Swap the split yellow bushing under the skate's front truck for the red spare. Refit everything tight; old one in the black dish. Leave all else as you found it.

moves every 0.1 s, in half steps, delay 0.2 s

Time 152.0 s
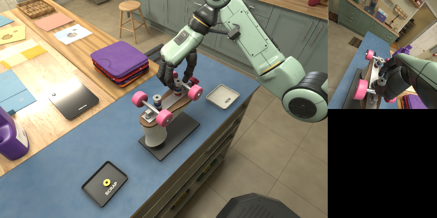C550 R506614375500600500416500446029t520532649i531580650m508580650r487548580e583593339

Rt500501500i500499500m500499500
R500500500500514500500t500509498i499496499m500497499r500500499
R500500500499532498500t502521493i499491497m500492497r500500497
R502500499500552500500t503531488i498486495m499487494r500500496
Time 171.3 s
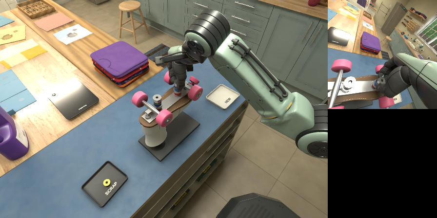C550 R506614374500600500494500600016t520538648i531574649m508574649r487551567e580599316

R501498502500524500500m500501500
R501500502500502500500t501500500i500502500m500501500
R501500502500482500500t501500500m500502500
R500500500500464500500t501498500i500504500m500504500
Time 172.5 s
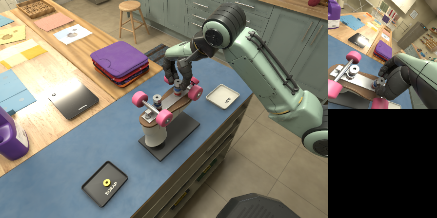C550 R506614375501600500438500578032t519530648i531581650m508581650r487549577e591603317

R500500500498422501500
R501498502498420501500
R501500502498420501500
R498500501498420501500
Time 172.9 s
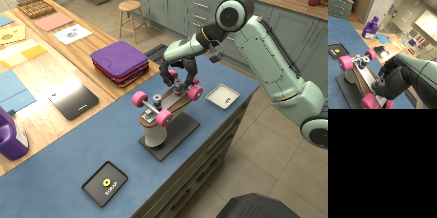C550 R506614375500600500403500523032t519530648i531581650m508581650r487549579e591601325

R500500500499420498500
R500500500499422498500t500501500i500497500m500498500
R500498500497434500500t500505500i500494500m500495500
R500498500497452500500i500494500m500495500
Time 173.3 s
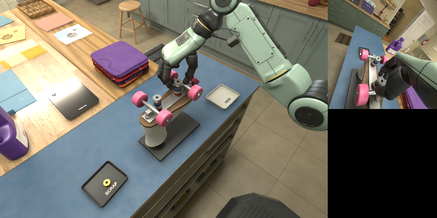C550 R506614375500600501405500469032t519530648i531581650m508581650r487549579e587597334

R500500500500474500500t500504500i500495500m500495500
R502500499500494500500t500504500
R502498499499516498500t500504499i499496499m500498499
R500500500499534498500t502518494i498490496m500492496r500500498
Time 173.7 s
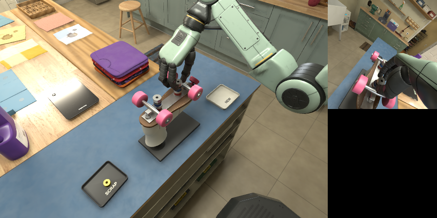C550 R506614375500600500423500436022t520535649i531575650m508576650r487549579e581591341

R500500500500554500500t504529489i497485494m499487493r500500496
R500500500501572502500t503525491i498487495m499489495
R500498500501580502500t503526491i498486495m499489496r500500497
R500498500500580500500r500500497
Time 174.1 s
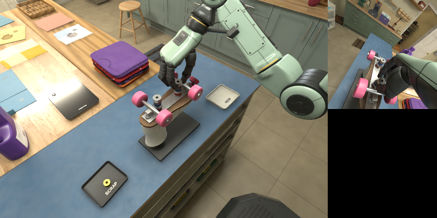C550 R506614375500600500407500464016t519538648i530573650m508573648r487549576e587597334

R499498498500580500500t503524491m500490496r500500497
R497498500502578499500t503521493i498488496m500492496r500500497
R500498500502576499500t503517494i498490497m500494497r500501497
R500498500503576500500t502514496i498492498m500495498r500501497
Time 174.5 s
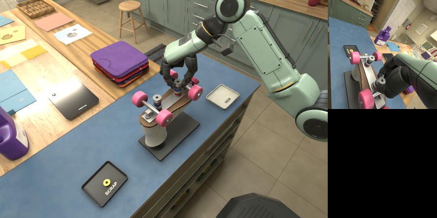C550 R506614375500600499403500525015t519538648i531573649m508573649r487549573e592602323

R498498501501576502500t502512496m500496498r500501497
R498498501500576500500t502511497i498492498m500496499
R500500500500578497500i499493498m500497499r500501498
R500500500502580499500r499502499
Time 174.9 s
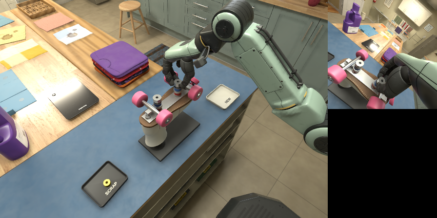C550 R506614375499600500434500575016t519537648i531573650m508573649r487550569e591603317

R500498500500578500500
R500498500499578498500t501510497i498494498
R501500502500568497500t501504499i499497499m500499499
R501498502500550497500t500499500i500501500m500500499r501499500
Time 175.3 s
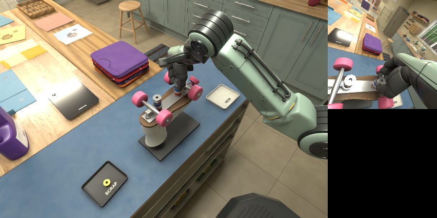C550 R506614375499600500488500599017t519537648i531573650m508573649r486552568e581600316

R501498502500530500500m500501500
Ri500501500m500501500
Rt501500500i500501500m500501501
Rt500499500i500502500m500502501
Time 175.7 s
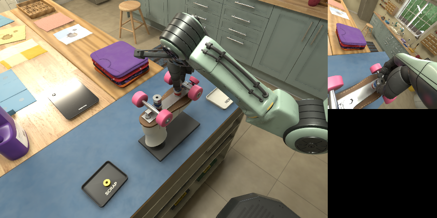C550 R506614375500600500521500598020t519535648i531574650m508574649r487551568e576597317

Rt500495500i500507500m500506501r500499502
Rt500494500i500508500m500506500r500498506
Rt500496500i499505500r500499506
Rt500499500m500502500r500499507
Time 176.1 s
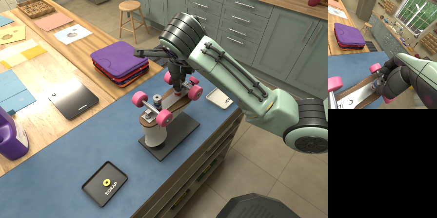C550 R506614375500600500521500598027t519532648i531579650m508578650r487550569e575597317

R500500500499488498500t500501500r500499506
R499500498499470498500r500499505
R502500499500450500500
R503500500501432502500
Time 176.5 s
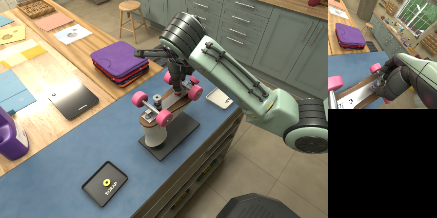C550 R506614375500600500514500599033t519530648i530582650m508581650r487548578e577598316

R503500500500422500500
R501500502498420501500
R500500500500422503500
R500500500500422503500
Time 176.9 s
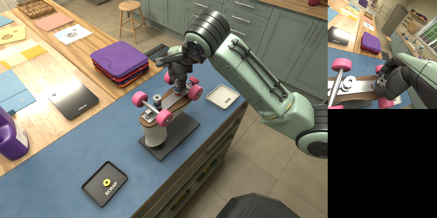C550 R506614375501600500462500593032t519530648i530582650m508581650r487548579e588602316

R500500500500424500500
R500498500500424500500
R501500502498422501500
R500500503498422501500
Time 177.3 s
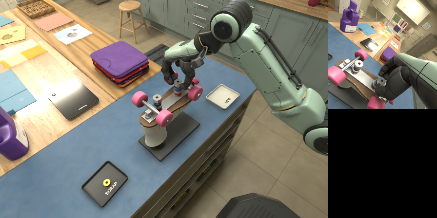C550 R506614374501600501417500556032t519530648i530582650m508581650r487548579e593603320

R500500503498420501500
R498500501498420501500
R500500500497420500500
R500498500499420498500
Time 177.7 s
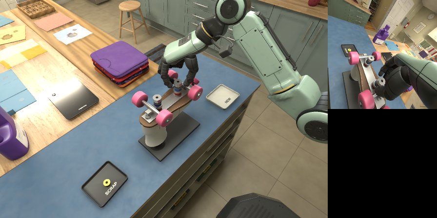C550 R506614375500600501400500505032t519530648i530582650m508581650r487548579e591600327

R501498502499430498500t500502500i500496499m500497500
R501500502497446500500t500504500i500494499m500496500
R500500500497466500500i500495500m500496500
R500498500500486500500t500504500i500497500m500496500
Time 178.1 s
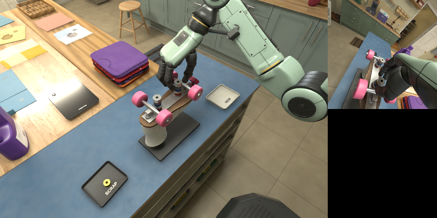C550 R506614375500600501414500449031t519531648i530581650m508581650r487548579e583594338

R502498499500506500500t500503500i500497500m500497500
R500500500500526500500t500503500
R500500500500546500500t500499500i500501500m501500500
R502500499500566500500t502516495i499493498m500493497r500500499
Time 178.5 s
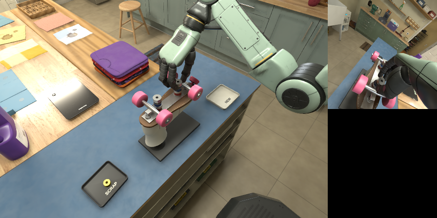C550 R506614375500600500420500440021t519535648i531575650m508575650r487548579e582593340

R502500499500578500500t504531489i498485495m499486494r500500496
R500500497500580500500t506540483i497480493m499481491
R499500498500580500500t505537484i497481493m499483492r500500496
R499500498500580500500t505535485r500500497
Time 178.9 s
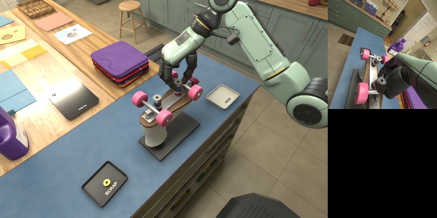C550 R507614375500600500401500488016t519538648i531574649m508573649r487548577e590599329

R499500498503578500500t505530488i498483494m499486494r500500497
R499500498503578500500t504526491i498486496m500488496r500501497
R499500498502578499500t504520494i498490497m500491497r500501497
R497500500502576499500t503515496i498492498m500493498r500501497
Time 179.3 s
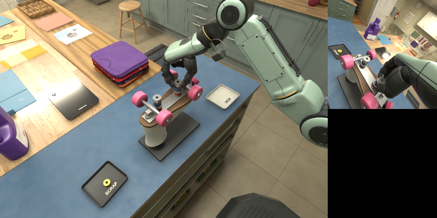C550 R507614375500600499408500540016t518539648i531574649m508572649r487548573e593602322

R497500500502576499500t502509498i499495498m499496498r500501497
R497500500500578500500t502506499i500496499m500498499
R497500500500580500500i500497499r500501498
R499500498500580497500t502509498i499496499m500497499r499502499
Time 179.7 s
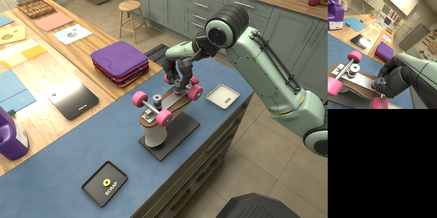C550 R507614375500600500446500584017t519537648i530574650m508573650r487550569e590603316

R497500500500574497500t501506498i499497499m500498499r500501500
R497500500502560499500t500501500i500499500m500499500r500499501
R498500501502540499500t500499500i500501500m500501500
R500500500499518498500
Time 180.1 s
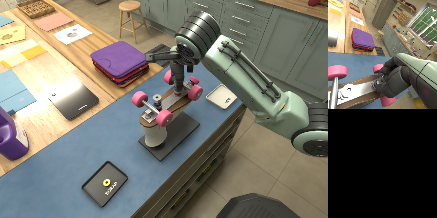C550 R506614375499600500509500600019t518536648i530574650m508573649r486551568e578598316

R500500500499498498500t501500500i500502500m500501500
R500500500499478498500t501499500i500502500m500501500
R500502500500458500500t501496500i500504500m500504500
R500502500500438500500t501495500i500505500m500507500r500499504
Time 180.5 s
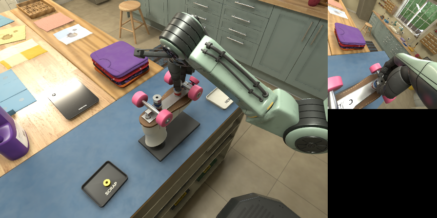C550 R506614375500600500517500599022t518534649i531576650m508574650r487550569e577598316

R500500500500426500500t501497500r500499507
R502498499500420500500r500499507
R503500500500420500500i500501500r500500506
R500500500500422503500r500500504
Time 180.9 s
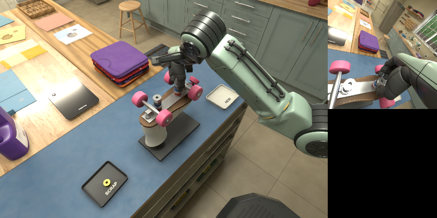C550 R506614375500600500476500597031t519530649i531581650m508580650r487549572e585601316

R500500500500422503500r500500503
R500500500498424501500
R500500500498424501500
R500500503498422501500
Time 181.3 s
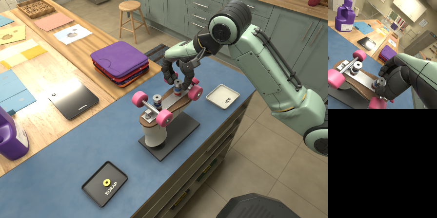C550 R506614375500600500425500566032t519530649i531581650m508581650r487549579e592603318

R500500503500420500500
R500500500500420500500
R500500500497420500500
R501500502497420500500
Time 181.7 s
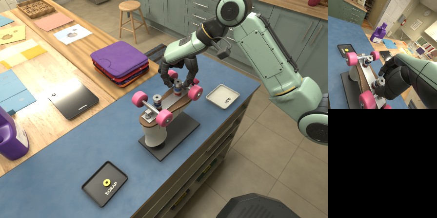C550 R506614375500600501400500504032t519530649i531581650m508581650r487549579e590600328

R501498502499422498500t500503500i500498500m500498500
R500498500499438498500t500506500i500495500m500495500
R498498501497458500500
R500500500498478501500t500505500i500495500m500495500
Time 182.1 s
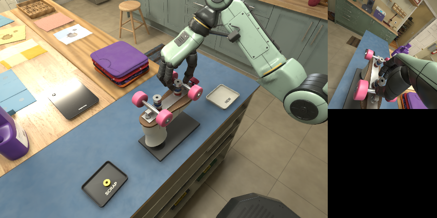C550 R506614375500600501412500453032t519531649i531581650m508581650r487549579e584595337

Rt500505498i500498499m500498499
Rt502520493i499492497m499492496r500500498
Rt503526491i498489496m499490495r500500496
R499498498499504498500t505533487i498485495m499486494
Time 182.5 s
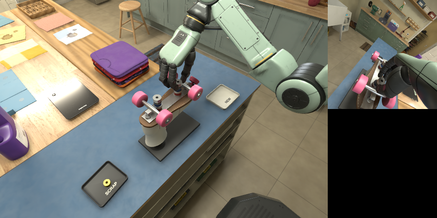C550 R506614375499600500423499436020t519536648i531576649m508575649r487549579e581592341

R499498498502518499500t506542480i497480492m499482491r500500496
R499498498502538499500r500500497
R499498498500560500500t506540481i497479492m499482492r500500497
R497498497500574500500t505537483i497480493m500484493r500501497
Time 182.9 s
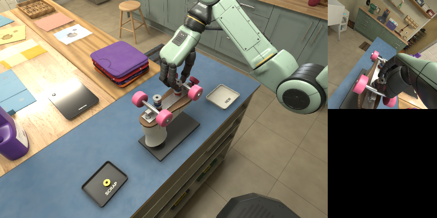C550 R507615375500600500417500444015t519539647i531575649m507573648r487549574e583594339

R496498498501580502500t504533486i497483494m501486494r500501497
R496498498501580502500t502528489i497487495m501489495r500501497
R497498500501580502500t501524492i497490497m500491497r500501497
R497498500501582502500t500519494i497492498m500493498
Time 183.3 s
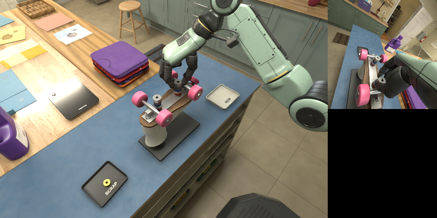C550 R507615375500600500401500489014t521539647i532573649m507572648r487549571e589599330

R497498500500580500500t500517495i498493498m500495498r500501498
R497498500502578499500t499513496i498495498m501496498r500502499
R498498501502578499500t499511497i499495499m501497499
R498498501503578500500m500496499
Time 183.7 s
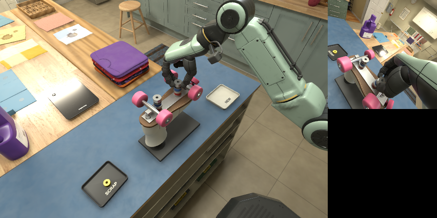C550 R507614374500600499412500548016t520539648i531574649m507573649r487551568e593603320

R498498501503578500500t500516495i498492498m500494498
R500498503500580500500
R500500503500582500500t500515496i498493498
R500498503502578499500t500511497i499495498m500496498
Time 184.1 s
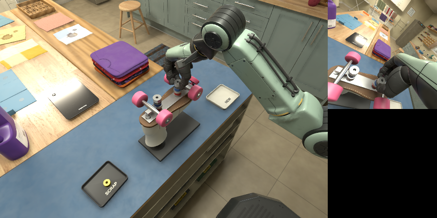C550 R506614374500600500461500592016t519538648i531574650m508574649r487552567e587602316

R500498503502564499500t500505499i500498500m500499500
R501498502502548499500t500501500i500501500m500501500
R501498502499526498500t501500500
R501500502499506498500t500500499i500501500m500501500
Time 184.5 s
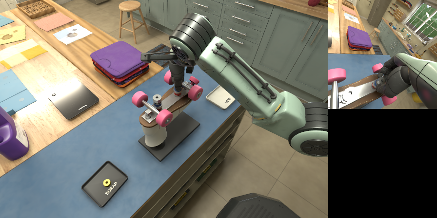C550 R506614374499600500509500600017t519537648i531573649m508573649r487552567e578598316

R501500502500486500500t500500499i500501500m500501500
R500500500500466500500t500499499i500503500m500503500
R501500502500446500500t501496500i500506500m500506500r500499503
R501500502500428500500t501495500i499505500r500498506
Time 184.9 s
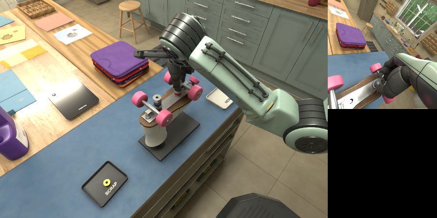C550 R506614375500600500513500599021t519535648i532576650m508575649r487552567e578598316

R503500500500420500500r500499506
R503500500500420500500m500502500r500499506
R500500500500422503500i500501500r500499506
R499500498500424503500r500498505
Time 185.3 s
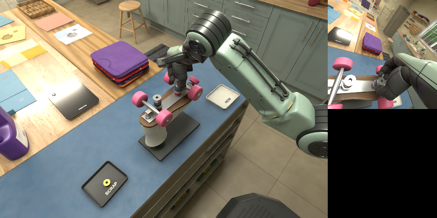C550 R506614375501600500459500591031t520530648i531581650m508581649r487551573e589602316

R500500500498424501500
R500500500498424501500
R501500502498422501500r500500501
R501500502498420501500
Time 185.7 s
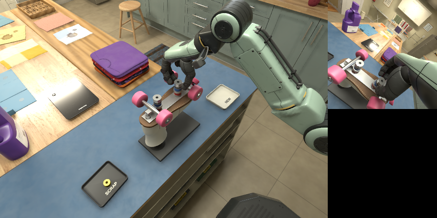C550 R506614375501600500415500553032t520530648i531582650m508582649r487549579e593603320

R500500500498420501500
R498498501500420500500
R500500500499420498500
R500500500497422500500t500499501
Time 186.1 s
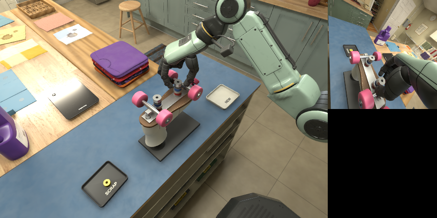C550 R506614375500600501400500495033t520530648i531582650m508582649r487549580e589599330

R500498500497432500500t500503501i500496500m501497501
R501498502499448498500i500495500m500496500
R500500500500470500500t500505500i500495500m500496500
Rt499506500i500495500m500495500
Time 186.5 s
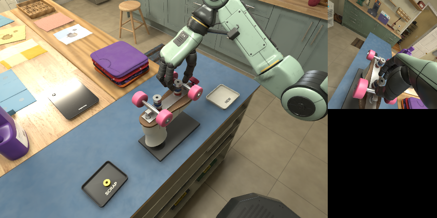C550 R506614375500600500418500443030t520531649i531580650m508580650r487549580e581592340

R502500499499512498500t500503499i500499500m500499500
R501498502499530498500t501514496i499494498m500494498r500500498
R500500500500550500500t503526491i498488496m499490495r500500496
R499500498500568500500t504531488i498484495m499487494
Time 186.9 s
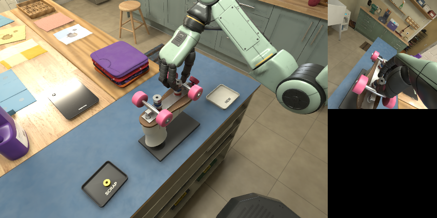C550 R506614375500600500421500439021t519535649i531575650m508576650r487549580e581592340

R500498497501578502500t504534486i497483494m499487494r500500496
R499498498501580502500t504532487m500488495r500500497
R497498500500580500500t504531488i497482494m500487495r500500497
R497498500500580500500t504529489i498483494m500489495r500501497
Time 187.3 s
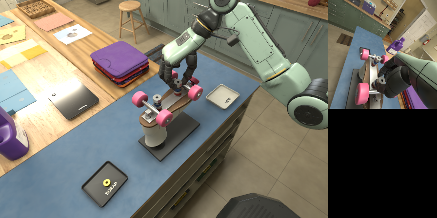C550 R507615375500600500401500483016t519539648i531574650m507573648r487549576e588598331

R497498500503580500500t503526490i498486495m500490496r500501497
R497498500503578500500t503521493i498489496m500493497r500501497
R497498500502576499500t502516495i498492497m500495498r500501497
R498498501502576499500t502514496i498493498m500496499r500501497
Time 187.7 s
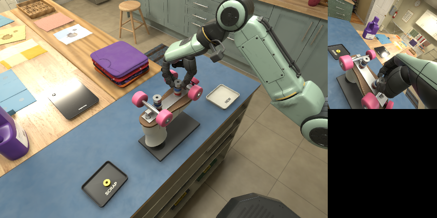C550 R507615375500600499413500550016t519538648i531574650m508573648r487550571e593603319

R498498501502578499500t502512497m500497499
R498498501502578499500r500501499
R498500501502580499500t502514496i498492497m500496498
R498500501502580499500t503515496
